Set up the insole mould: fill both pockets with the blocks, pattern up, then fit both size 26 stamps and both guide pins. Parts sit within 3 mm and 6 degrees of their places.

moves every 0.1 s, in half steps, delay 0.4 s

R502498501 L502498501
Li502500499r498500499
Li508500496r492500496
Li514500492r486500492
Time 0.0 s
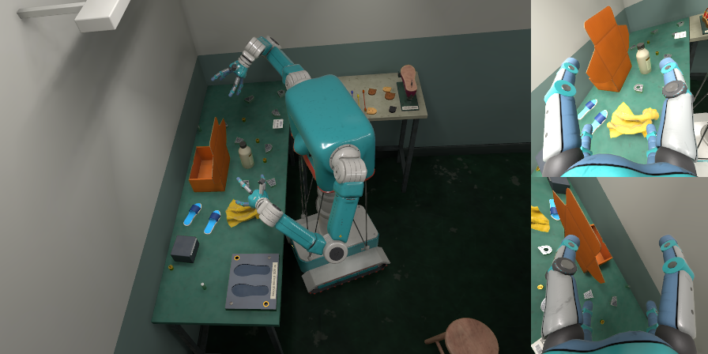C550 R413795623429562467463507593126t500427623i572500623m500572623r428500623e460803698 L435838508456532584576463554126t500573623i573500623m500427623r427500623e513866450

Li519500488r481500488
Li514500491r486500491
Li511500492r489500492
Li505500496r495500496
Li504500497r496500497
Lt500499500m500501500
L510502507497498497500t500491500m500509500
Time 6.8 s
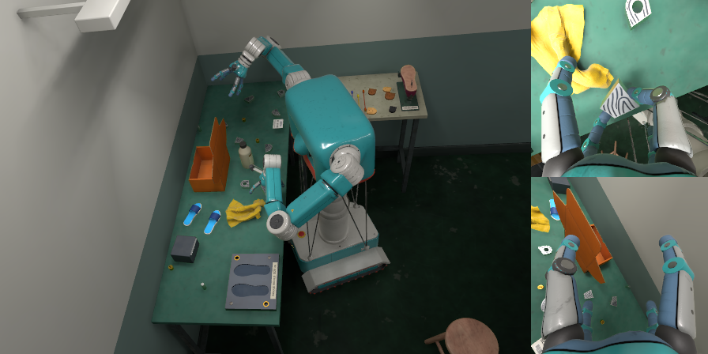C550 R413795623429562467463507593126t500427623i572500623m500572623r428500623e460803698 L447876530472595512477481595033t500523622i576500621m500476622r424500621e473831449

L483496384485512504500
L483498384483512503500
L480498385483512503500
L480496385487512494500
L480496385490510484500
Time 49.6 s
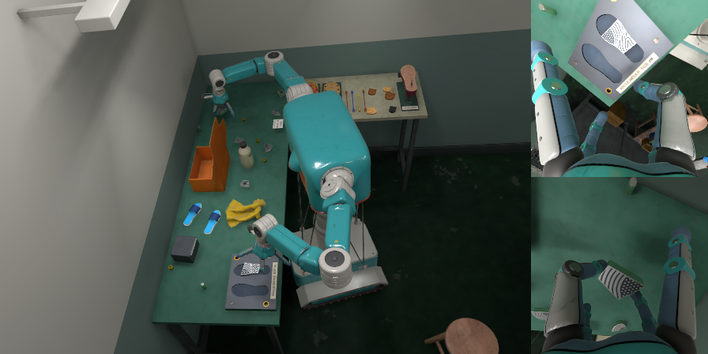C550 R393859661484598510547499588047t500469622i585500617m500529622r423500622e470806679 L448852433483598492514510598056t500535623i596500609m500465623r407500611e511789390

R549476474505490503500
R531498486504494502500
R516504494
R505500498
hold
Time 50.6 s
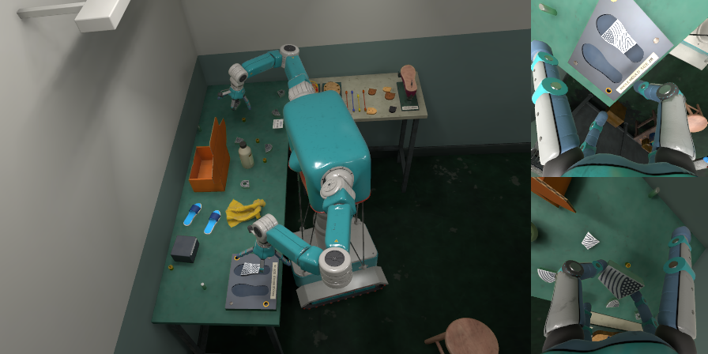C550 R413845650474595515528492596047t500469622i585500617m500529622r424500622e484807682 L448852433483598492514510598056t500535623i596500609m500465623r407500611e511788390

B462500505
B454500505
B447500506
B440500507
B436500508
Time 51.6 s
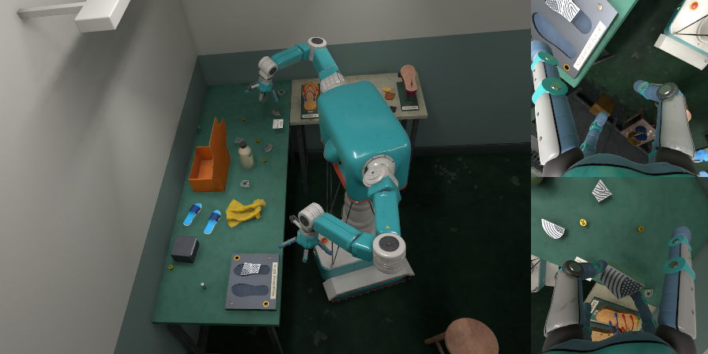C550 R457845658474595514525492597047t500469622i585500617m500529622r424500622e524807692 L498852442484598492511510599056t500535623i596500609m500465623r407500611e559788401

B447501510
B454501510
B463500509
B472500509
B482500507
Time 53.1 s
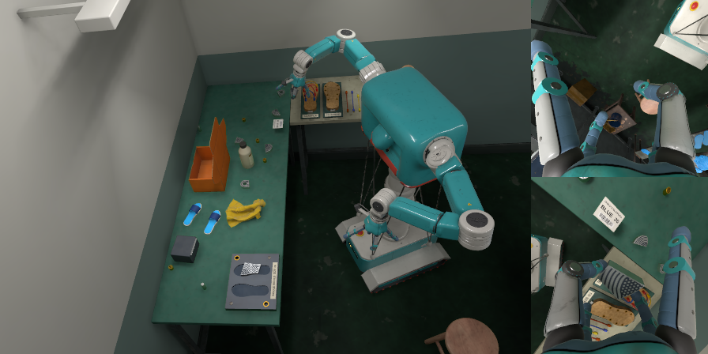C550 R482845654472595511513492599047t500469622i585500617m500529622r424500622e547807698 L551852446485598489499510599056t500535623i596500609m500465623r407500611e619788413

B519507560
B519508560
B520510559
B522512560
B523513562
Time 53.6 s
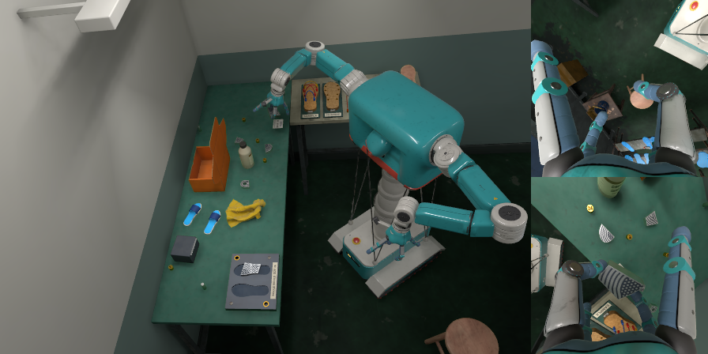C550 R453845618470595504488492599047t500469622i585500617m500529622r424500622e505806677 L572852433488598486474510596056t500535623i596500609m500465623r407500611e647788419

R501498498 B523514563
B522516562
B522517560
B521519558
B519520555
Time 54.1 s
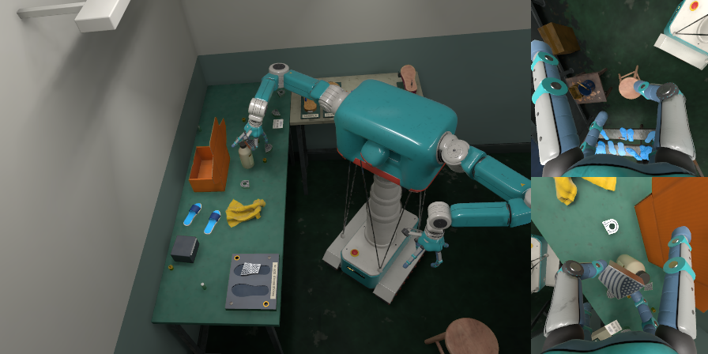C550 R429845562471595494456492590047t500469622i585500617m500529622r424500622e464806638 L601852425493598483444510582056t500535623i596500609m500465623r407500611e674788434

B518522550
L502498501 B516524544
B514526539
B512527534
R501496503 B510529525
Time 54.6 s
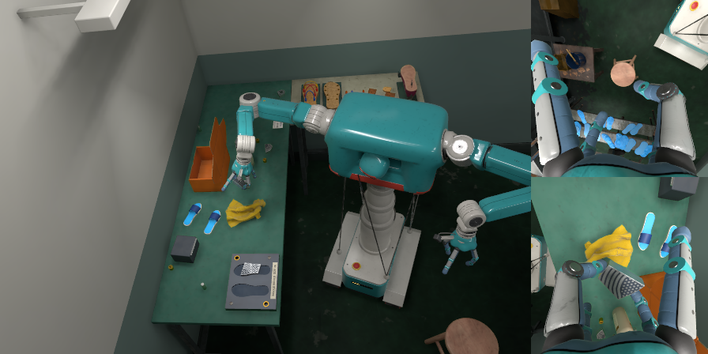C550 R424845514473595487435492576047t500469622i585500617m500529622r424500622e435806591 L624852425497598482425510566056t500535623i596500609m500465623r407500611e695788454

B508530517
L500498500 B505531509
B502532501
R500496504 L499496502 B499533494
hold
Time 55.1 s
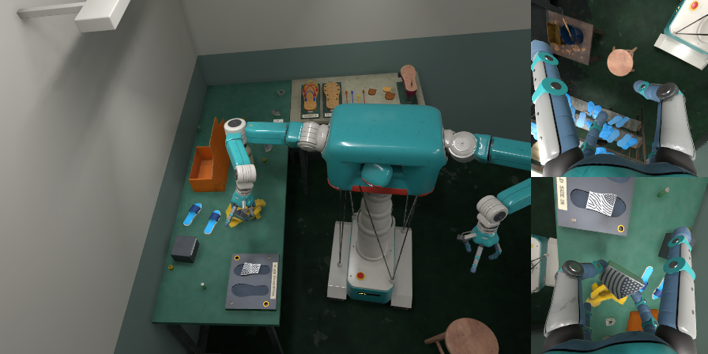C550 R427845478476595482422492562047t500469622i585500617m500529622r424500622e424807556 L641852428501598482414510551056t500535623i596500609m500465623r407500611e704788470

hold
hold
L500498500
hold
hold
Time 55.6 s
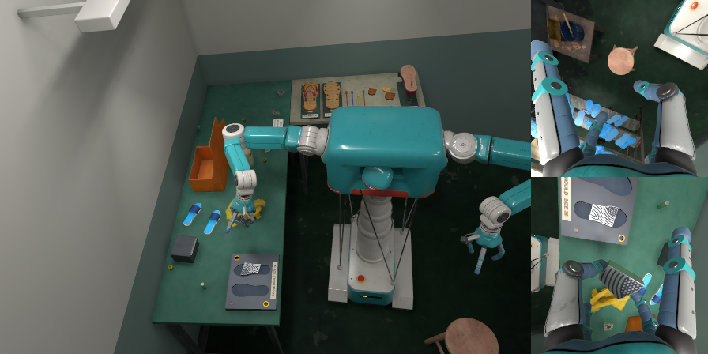C550 R427845476476595482422492562047t500469622i585500617m500529622r424500622e424807555 L641852426501598481414510551056t500535623i596500609m500465623r407500611e704788468

hold
hold
hold
hold
R498508479499506497500 B500500500
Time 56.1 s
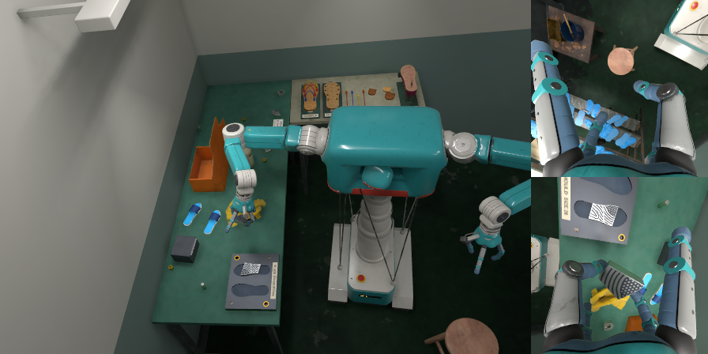C550 R427845476476595482422492562047t500469622i585500617m500529622r424500622e423807554 L641852426501598482414510550056t500535623i596500609m500465623r407500611e704788469

R498520457498512495500
R496528446498518495500
R497526448495520496500e495438449 L503498503
R498522453491522496500e497458448
R493528444489528495500e493528448
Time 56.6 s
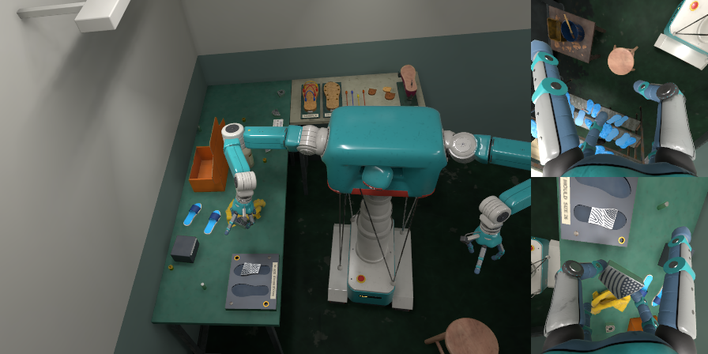C550 R426847471477596483425494565047t500469622i585500617m500529622r424500622e422803550 L641852425501598482414510550056t500535623i596500609m500465623r407500611e704788468

R490538431486536492500e494586442 L496498498e501500498
R491544423485542489500e500598434
R494546418492548483500
R494552412503550475500
R493560411512550470500
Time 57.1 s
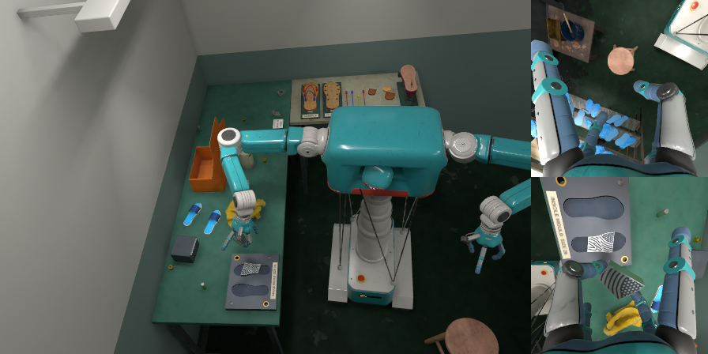C550 R425857455478596481443503582047t500469622i585500617m500529622r424500622e421804536 L641852426501598482414510550056t500535623i596500609m500465623r407500611e704788469

R494568418516548470500
R497568435514540478500
R497564454510530487500
R496550476505520494500
R497532492502512496500
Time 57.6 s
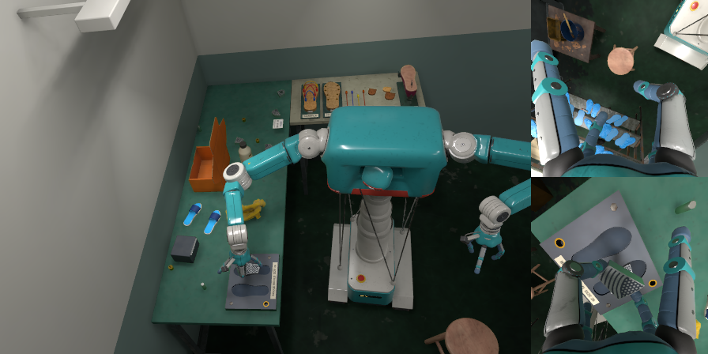C550 R424876430496600496491504600047t500469622i585500617m500529622r424500622e428825507 L641852426501598481414510550056t500535623i596500609m500465623r407500611e704788469

R498514499
R500504500
hold
hold
hold
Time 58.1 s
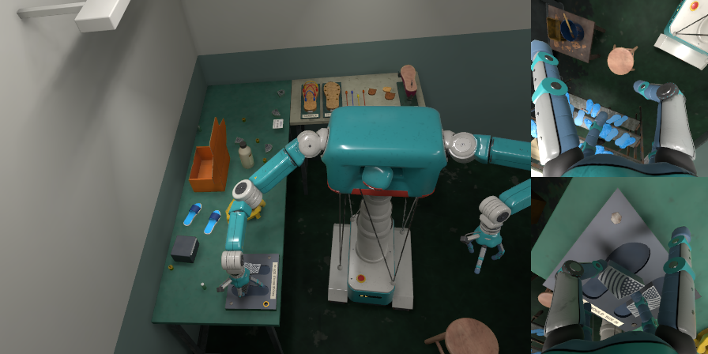C550 R424886425500600500505500600047t500469622i585500617m500529622r424500622e434830496 L641852426501598482414510550056t500535623i596500609m500465623r407500611e704788469

hold
hold
hold
hold
hold
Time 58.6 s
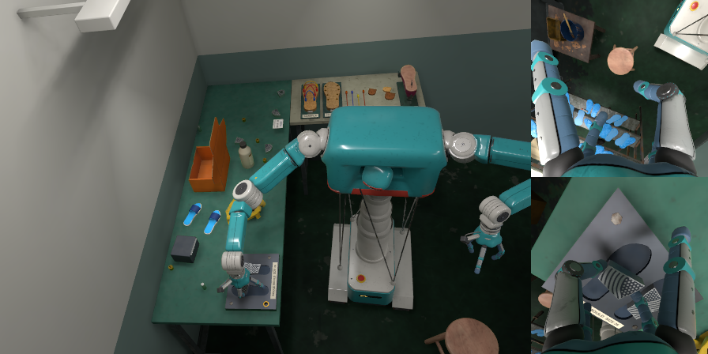C550 R424887425500600500505500600047t500469622i585500617m500529622r424500622e435830496 L641852426501598482414510550056t500535623i596500609m500465623r407500611e704788469

R501494503
hold
R499496502
hold
hold
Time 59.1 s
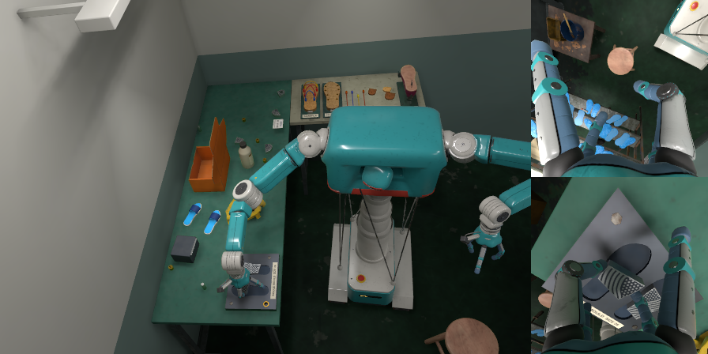C550 R424886425500600500505500600047t500469622i585500617m500529622r424500622e434830496 L641852426501598482414510550056t500535623i596500609m500465623r407500611e704788469

R499500502
R499502502
R499506502500502500500
R499508502
R501508503
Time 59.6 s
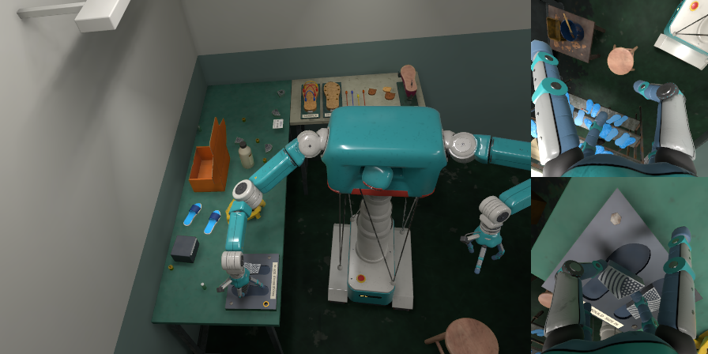C550 R423887425500600500505500600047t500469622i585500617m500529622r424500622e434830496 L641852426501598482414510550056t500535623i596500609m500465623r407500611e704788469

R502508501
R500508500
R499506502
R499504502
R501502503
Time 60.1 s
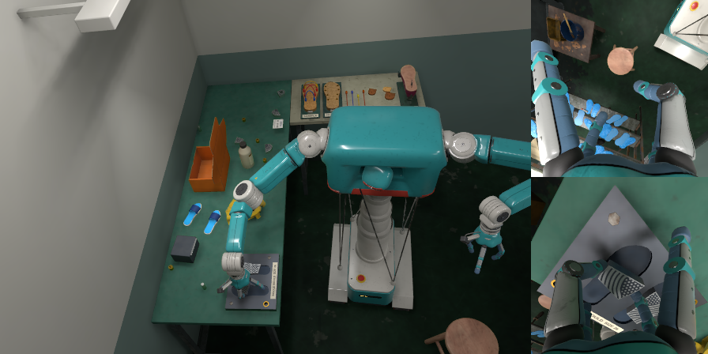C550 R423890425500600500506500600047t500469622i585500617m500529622r424500622e435832496 L641852426501598482414510550056t500535623i596500609m500465623r407500611e704788469

hold
hold
Rt500521492m500469485
R500500500t500510497m500484495
Rt500499500m500500501
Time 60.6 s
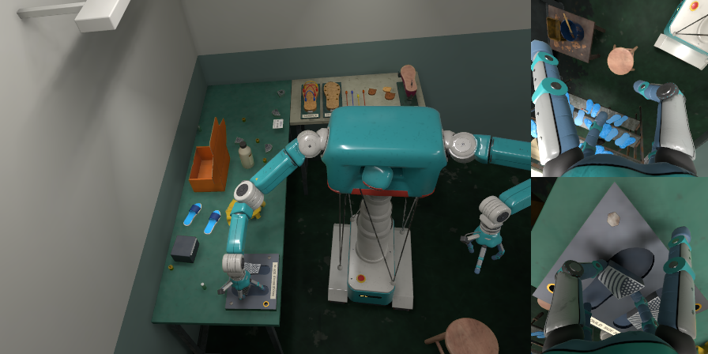C550 R423891425500600500506500600047t500469622i585500617m500529622r424500622e435832496 L641852426501598482414510550056t500535623i596500609m500465623r407500611e704788469

Rt500498500m500501500
R501498503t500498500m500503500
R501488503t500498500m500504500
R501472503t500492500i504500497m500511500r493500497
R503444508499506502500t500487500i506500496m500514500r488500493
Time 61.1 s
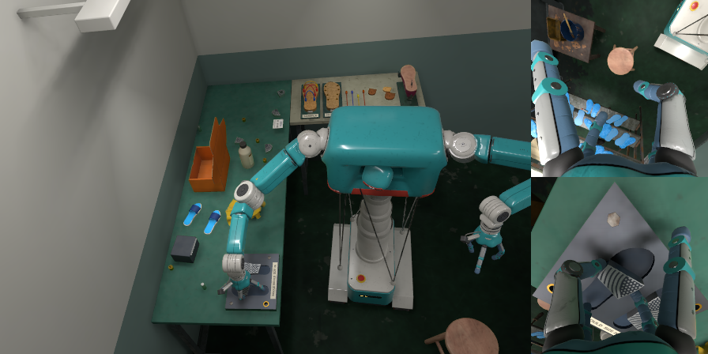C550 R423891425500600500506500600051t500466623i585500617m500530623r424500622e436832496 L641852426501598482414510550056t500535623i596500609m500465623r407500611e704788469

R506420520497514503500t500490500r486500491e478482529
R515420544488520508500t500495500i506500496r490500493
R522432567481526513500i506500495
R528446583475530517500 L501496503
R532458588467532518500m500501501r496500497e471480621
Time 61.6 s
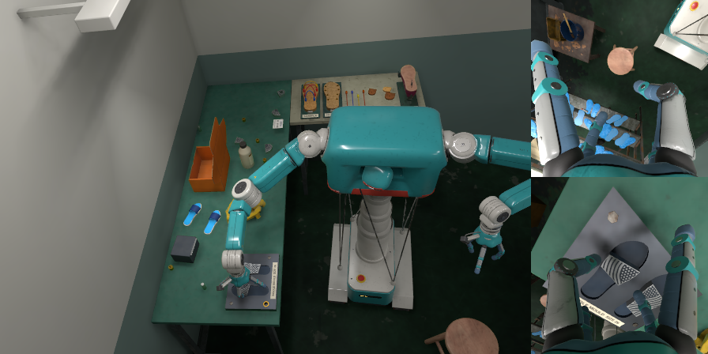C550 R424879428498600498513503599076t500454623i590500614m500544623r414500617e432829499 L641852426501598482414510550056t500535623i596500609m500465623r407500611e704788469

R536470594472534513500i502500498r496500496e481480617
R537476596480536506500e491480601
R537482596496538494500r497500497
R535484595511536481500i502500498r498500498
R531486596519534473500r498500498
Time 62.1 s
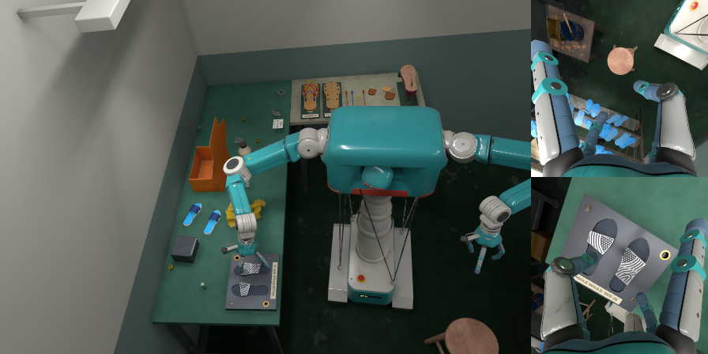C550 R431867448481596477536528589079t500454623i596500609m500546623r406500611e423824530 L641852426501598482414510550056t500535623i596500609m500465623r407500611e704788469

R531490596521532472500
R529500586518526480500r498500498
R524510573509520489500r496500496e511488553
R516518547504512495500e507484543
R509520524501506498500
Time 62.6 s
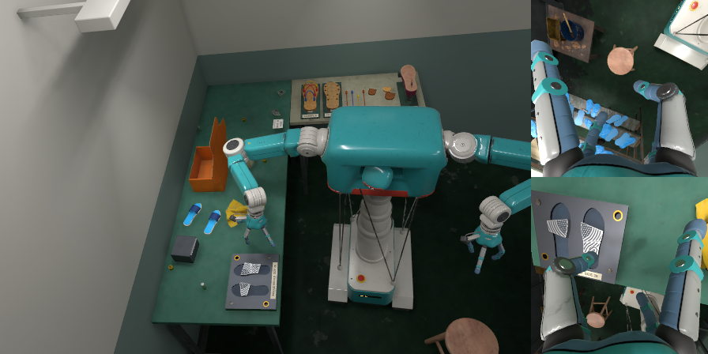C550 R440863475490599490567514573079t500454623i595500610m500546623r408500612e424820548 L641852426501598482414510550056t500535623i596500609m500465623r407500611e704788469

R503514508
hold
hold
hold
hold
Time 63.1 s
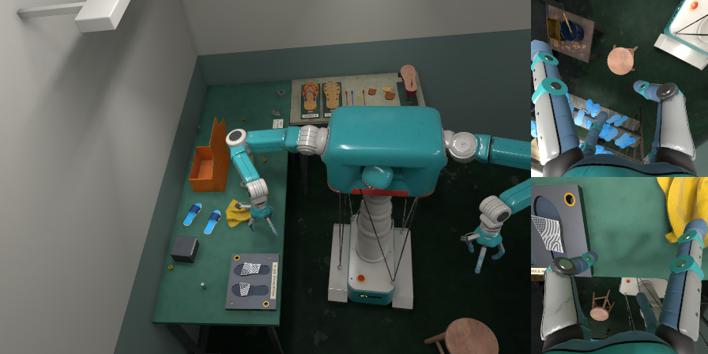C550 R444867486494600495575508566079t500454623i595500610m500546623r408500612e426819557 L641852426501598482414510550056t500535623i596500609m500465623r407500611e704788469

hold
R500500500
hold
hold
hold
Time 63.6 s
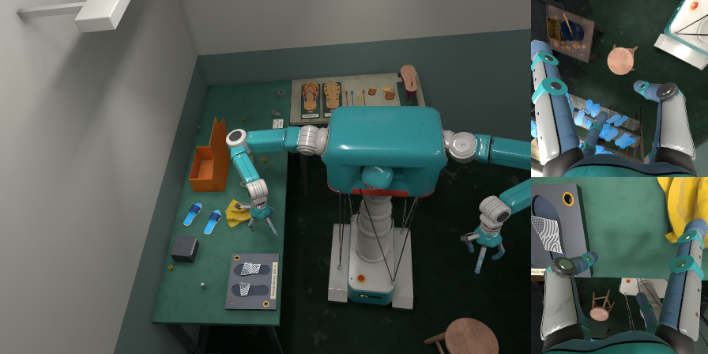C550 R444867486494600495575508566079t500454623i595500610m500546623r408500612e426819557 L641852426501598482414510550056t500535623i596500609m500465623r407500611e704788469

B499500497
B498500486
B495500471
R500498504 L499496502 B492500456
R498498504500502500500 B491499446
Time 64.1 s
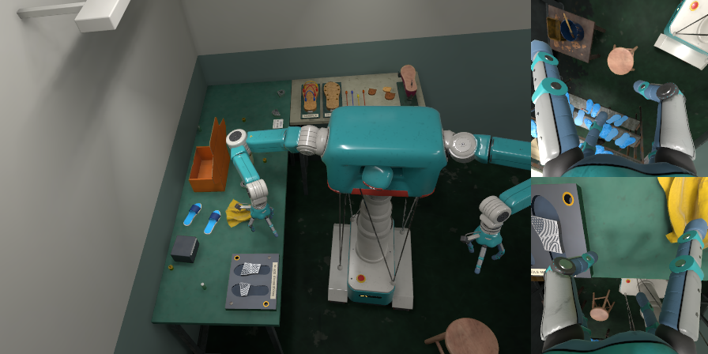C550 R444868486494600495575508565079t500454623i595500610m500546623r408500612e426819558 L641852426501598482414510550056t500535623i596500609m500465623r407500611e704788469

L496498498 B490498437
R499498502 B490497431
B490496431
B490494435
B492493443
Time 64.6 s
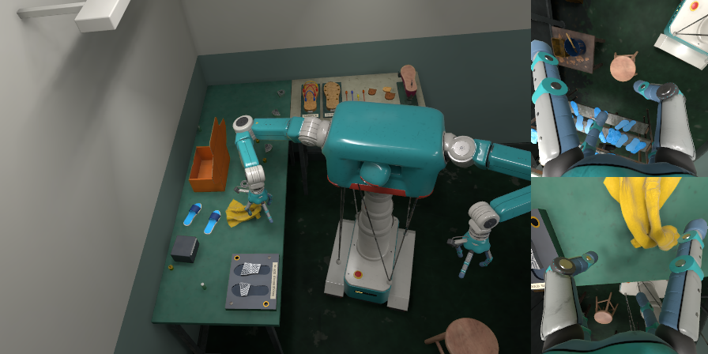C550 R441868512494600496585507551079t500454623i595500610m500546623r408500612e435819585 L625852420498598482424510564056t500535623i596500609m500465623r407500611e694788451

B495492454
R499498497 B497491470
L502498501 B497490482
L504498502 B492490478
B485490461
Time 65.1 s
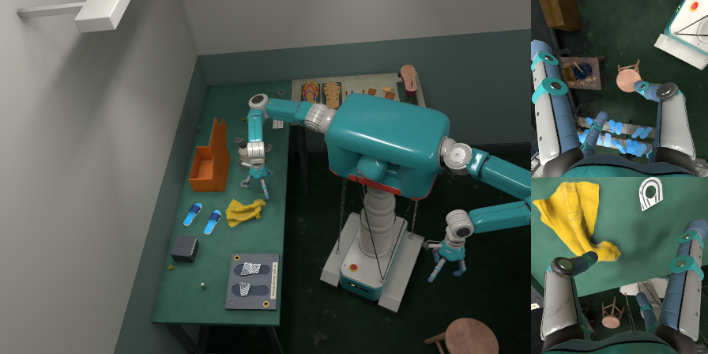C550 R442868543493600497594508533079t500454623i595500610m500546623r408500612e451820615 L604852415494598482438510578056t500535623i596500609m500465623r407500611e679788432

B478491438
L499496502 B474492418
R499498502 L498498499 B471492409
R499498502 B471492406
L500498500 B474491412
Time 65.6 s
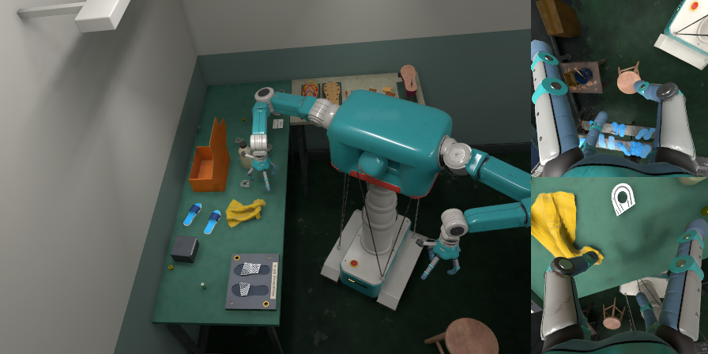C550 R447868556493600498596507528079t500454623i595500610m500546623r408500612e460819628 L602852420493598483442510581056t500535623i596500609m500465623r407500611e677788432

B479490424
B486490437
B494489454
R499500497 L500500500
R497500497 L501500498
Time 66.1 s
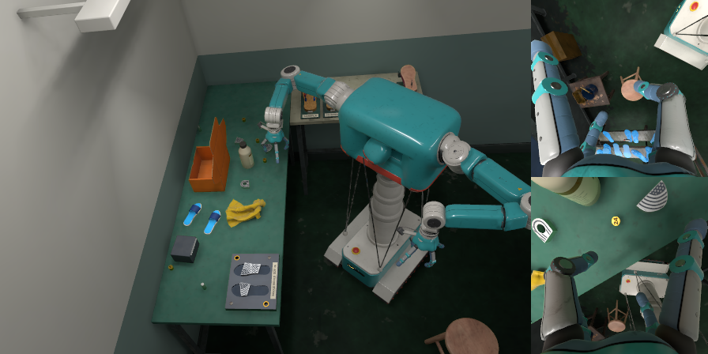C550 R462868594492600499599508508079t500454623i595500610m500546623r408500612e490819661 L585852428490598484460510591056t500535623i596500609m500465623r407500611e661788425

R500496496 L507498499
R503496499500498500500
hold
R500498500
hold
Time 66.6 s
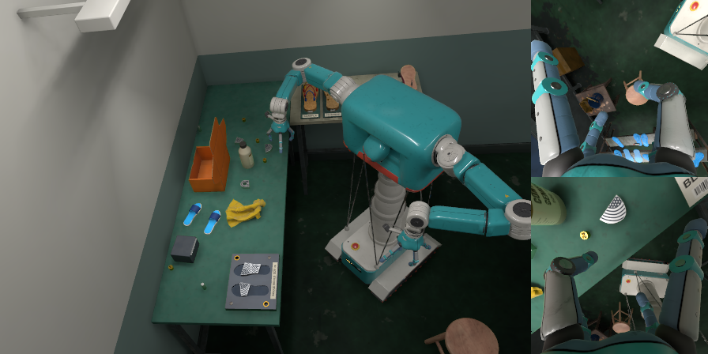C550 R467868604492600500600508500079t500454623i595500610m500546623r408500612e500819670 L577852429489598485468510594056t500535623i596500609m500465623r407500611e652788420

hold
hold
R494496522500494500500 B500500500
R487496547501488503500
R481498570504480506500
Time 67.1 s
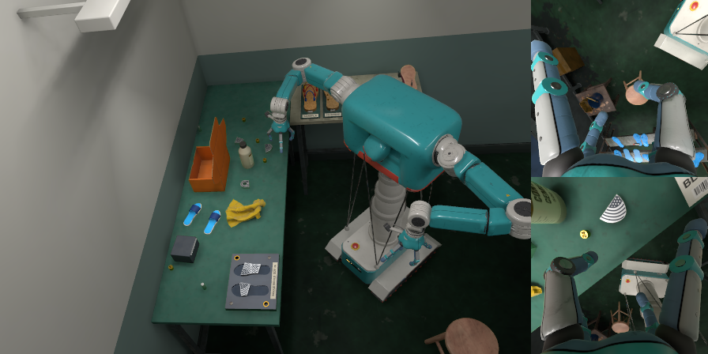C550 R467868604493600500600507501079t500454623i595500610m500546623r408500612e500819670 L577852430489598485468510594056t500535623i596500609m500465623r407500611e652788420

R477498588508474512500
R478498600511468518500
R480500605517464521500
R486502608521460516500
R491504606524458511500
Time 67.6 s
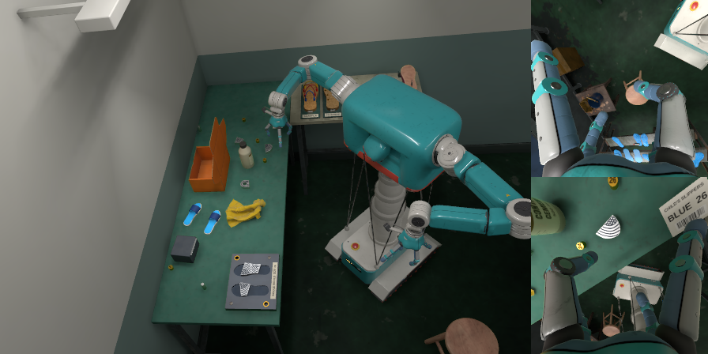C550 R462867621486599502597513518079t500454623i595500610m500546623r408500612e511820676 L577852430489598485468510594056t500535623i596500609m500465623r407500611e652788420

R495506606526454505500e567506511
R498508605526452501500e564534501
R499508603526452496500e553540496
R500506601526450492500e540532494
R501504599526448488500e528520495
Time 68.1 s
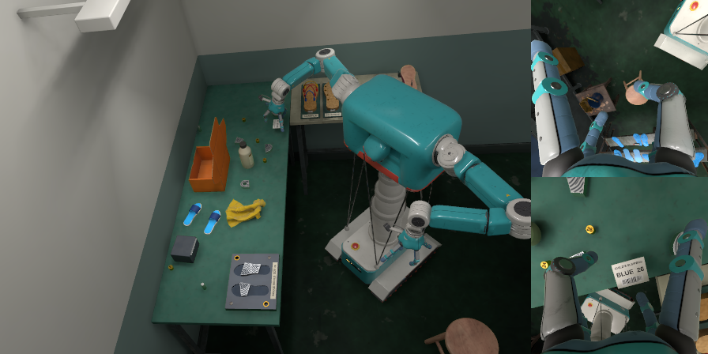C550 R459869648473596512583517553079t500454623i595500610m500546623r408500612e532819682 L577852430489598485468510594056t500535623i596500609m500465623r407500611e652788420

R502504596524446487500e521510497
R502504596524446487500e516504499
R503504594525444485500e510506498
R504506592522444481500e500500500
R507510589514444478500e496486505
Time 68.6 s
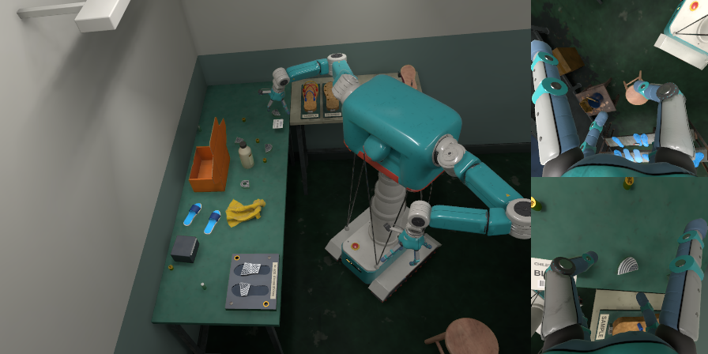C550 R459871676473594520549495587079t500454623i595500610m500546623r408500612e543826681 L577852430489598485468510594056t500535623i596500609m500465623r407500611e652788420

R510510588502444472500e479488503
R512514585491446467500e459484503
R512522578484446468500e444480503
R515524577482448472500
R515528568485454480500
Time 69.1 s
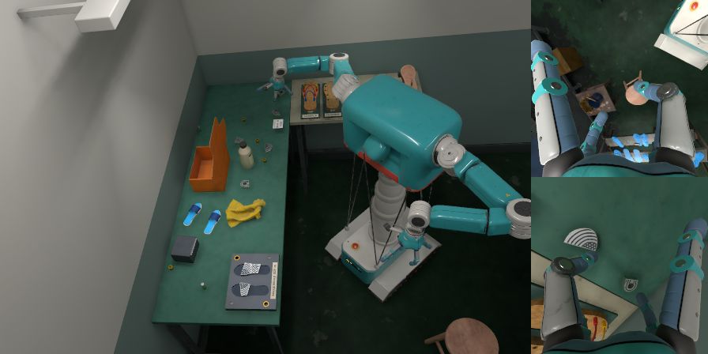C550 R461873701481596520497479598079t500454623i595500610m500546623r408500612e542825681 L577852430489598485468510594056t500535623i596500609m500465623r407500611e652788420

R514534557490460489500
R511532538494470495500
R506524520499480497500
R503514508501488498500
hold
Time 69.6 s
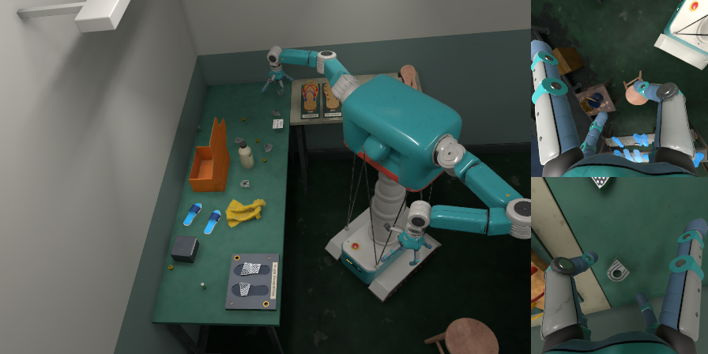C550 R465881720499600501451499587079t500454623i595500610m500546623r408500612e526821680 L577852430489598485468510594056t500535623i596500609m500465623r407500611e652788420

hold
hold
hold
hold
hold
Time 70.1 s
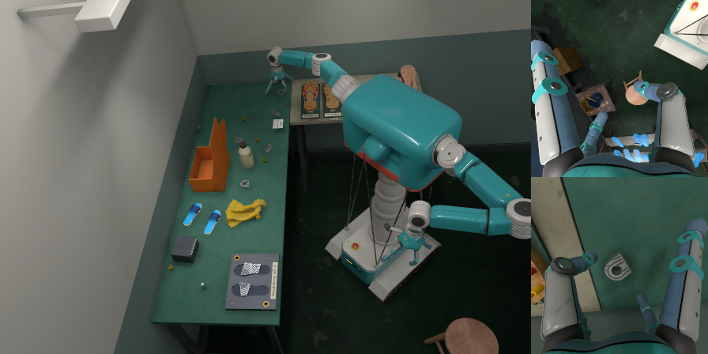C550 R466885722500600500443500582079t500454623i595500610m500546623r408500612e523822679 L577852430489598485468510594056t500535623i596500609m500465623r407500611e652788420

R503516503t500508500i502500499m500493500
R506534507502502501500t500512500m500488500
R504540506t500512500m500488500
R501538503500502500500t500512500m500488500
R499526502t500512500m500487500
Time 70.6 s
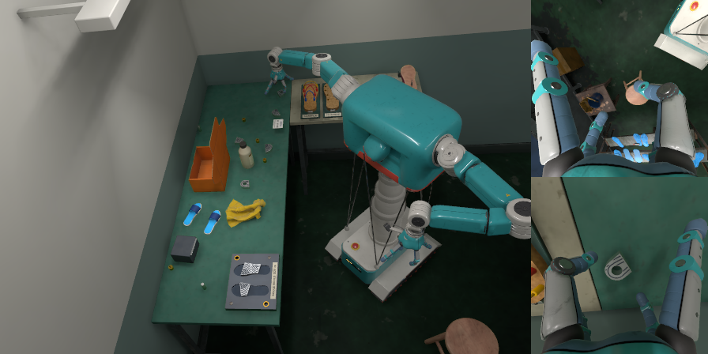C550 R466887723500600500443500582076t500455623i595500610m500545624r408500612e522822679 L577852430489598485468510594056t500535623i596500609m500465623r407500611e652788420

R500514500t500512500m500487500
Rt500503499m500494498
Rt500510496i497500503m500484494r498500498
Rt500518491i495500504m500474486r501500500
Rt500523488i495500504m500469482r503500502
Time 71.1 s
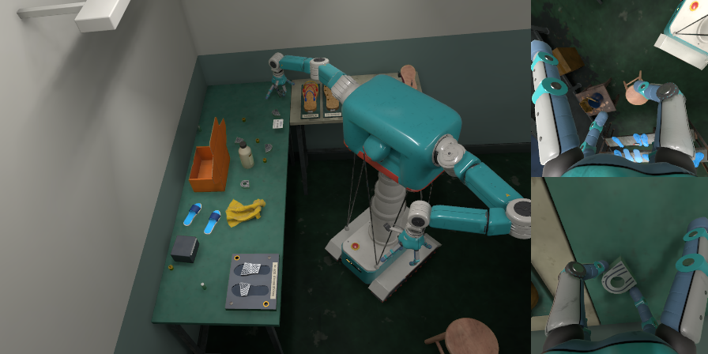C550 R467895723500600500444500583039t500475623i596500608m500527624r408500612e520826677 L577852430489598485468510594056t500535623i596500609m500465623r407500611e652788420

Rt500522489i495500504m500470483r503500502
Ri495500504m500470483r502500501
Ri495500504r501500500
Ri494500504
Ri494500504r498500499
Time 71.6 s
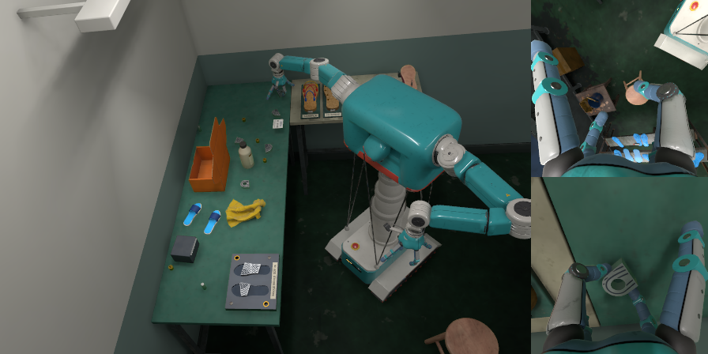C550 R467896723500600500444500583034t500477622i591500613m500524622r415500617e520827677 L577852430489598485468510594056t500535623i596500609m500465623r407500611e652788420

hold
Ri506500495r495500497
Rr495500497
Ri508500494r495500497
Ri510500492r495500497
